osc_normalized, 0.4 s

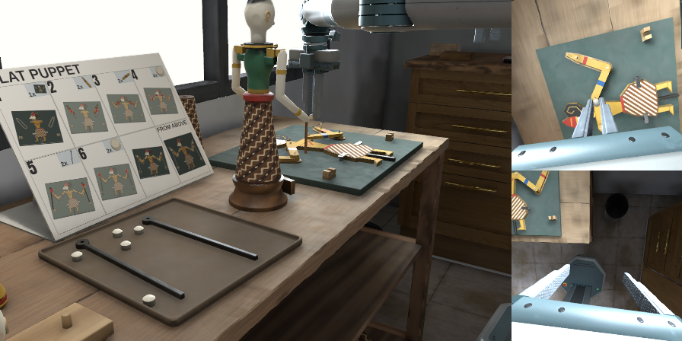R 416 -113 286, 0 0 -100, 0 -100 0, 128. L 719 287 95, 0 -1 -100, -100 -5 0, 15. Base. Camera -18 1401 365, 61 -73 -31, -77 -64 0

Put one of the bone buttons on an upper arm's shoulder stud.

[-0.002, 0.000, 0.001, 0.000, 0.000, 0.000, -1.00, 0.010, -0.001, -0.041, 0.000, 0.000, 0.000, 1.00, 0.000, 0.000, 0.000]
